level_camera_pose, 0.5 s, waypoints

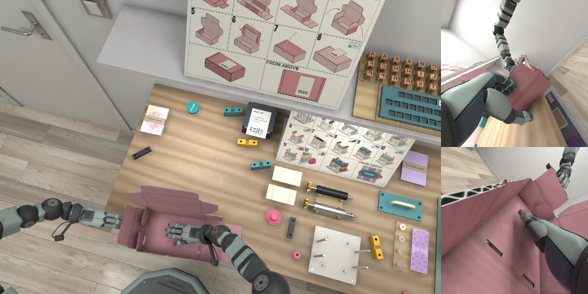R -131 1220 102, -12 99 3, -98 -12 18, 25, tips 47 87 63, 22 121 81, 4 129 85, -15 122 82. L -384 1113 134, 50 87 -7, -86 50 13, 57, tips 13 -4 104, 18 -75 105, 3 -73 105, -10 -76 102. Base. Camera 1980, -1 94 35, 100 1 0
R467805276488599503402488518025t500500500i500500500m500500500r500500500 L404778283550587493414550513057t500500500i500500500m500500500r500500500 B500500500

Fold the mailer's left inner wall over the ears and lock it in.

R468808275494600500402494518010i501500501m500474520 L417777282550587493414550513048t500497500i500504500m500501500r500503500
